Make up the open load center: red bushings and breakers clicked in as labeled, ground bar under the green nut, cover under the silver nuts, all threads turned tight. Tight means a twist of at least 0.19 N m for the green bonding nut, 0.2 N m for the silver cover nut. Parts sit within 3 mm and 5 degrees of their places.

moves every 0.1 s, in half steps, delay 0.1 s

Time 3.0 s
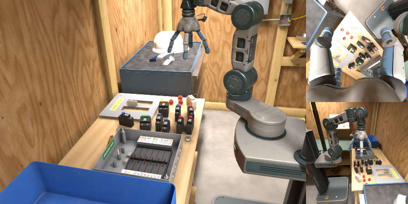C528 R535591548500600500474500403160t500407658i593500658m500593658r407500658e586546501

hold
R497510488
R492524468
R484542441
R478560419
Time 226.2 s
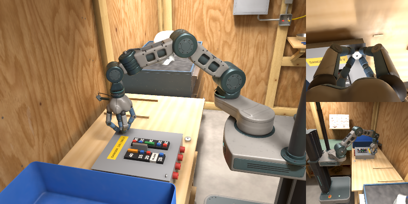C528 R455653480500600500592500539024t500478657i521500657m500521657r478500657e522567492

Rt500504498i491499496m500492496r509499496
Rt500503499i494499497m500494497r507499497
R500496500500498500500t500501500i498500499m500498499r503500499
R500492500500488500500t500499500i501500500m500501500r499500500
R500494500500448500500t500497500i503500500m500503500r497500500
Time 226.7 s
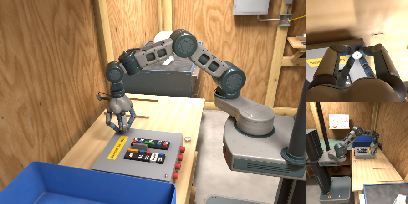C528 R455653480500600500592500538025t500478657i522500657m500522657r478500657e523566492

R500496500500408500500t500497500i503500500m500503500r497500500
R500500500500390500500
R500502500500386500500t500498500i502500500m500502500r498500500
R500500500500384500500i502500500m500502500r498500500e502506502
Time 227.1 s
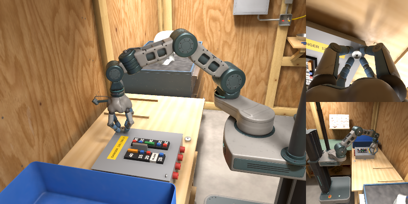C528 R455652480500600500557500582031t500475657i525500657m500525657r475500657e523566492

R500500500500384500500t500498500i502500500r498500500
R500500502500386500500m500502500
R500500500500386500500e502506502
R500500498500384500500
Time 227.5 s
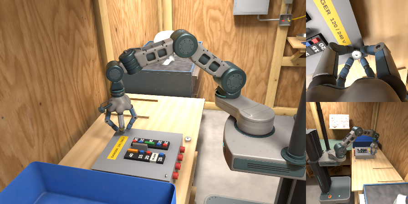C528 R454652480500600500474500597035t500473657i527500657m500527657r473500657e523567492

R500500500500384500500
R500500500500386500500i501500500
R500500500500386500500
R500498500502386500500e500506498
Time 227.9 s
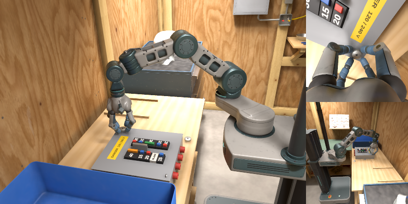C528 R455652480500600500410500544036t500472657i527500657m500528657r472500657e523567492

R500500500502386500500
R500500500500386498500
R500500500500384498500
R500500500500384500500e502508502
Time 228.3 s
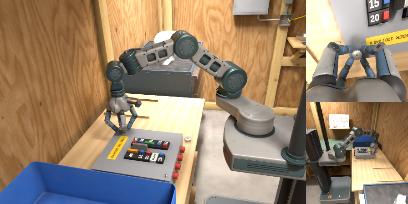C528 R455652480500600500408500461036t500472657i528500657m500528657r472500657e523568492

R502500500500386500500
R500500500500386500500
R498500498500386500500
R500500500500384500500
